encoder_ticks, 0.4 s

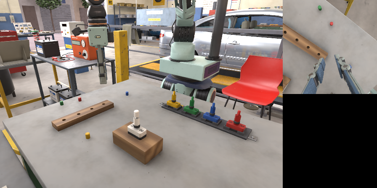R joints -29 36 -48 95 30 63 12, 538 -42 994, -1 0 -100, -64 -77 0, 32. Torso joints 358. Base. Camera 917 512 1201, -67 -63 -39, -68 73 -1
1717,2463,1502,3124,2387,2766,2186,32,358,0,0,2048

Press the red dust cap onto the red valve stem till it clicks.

1909,2549,1610,2982,2374,2774,1860,32,358,0,0,2048
